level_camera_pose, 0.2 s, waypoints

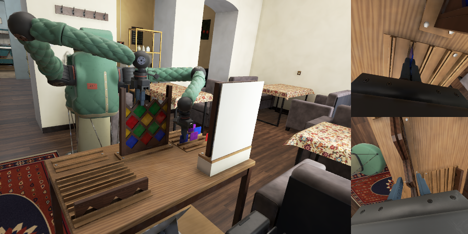R -162 270 1042, 0 100 0, 63 0 -78, 36. L 90 502 1181, 7 100 6, -63 0 78, 2. Base. Camera 554, 2 31 95, 100 -8 0
R460567511500600500563500422036 L523625545507600506437500578002 B500500500

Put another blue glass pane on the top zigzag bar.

R459564511 L523622545507600506437500578000
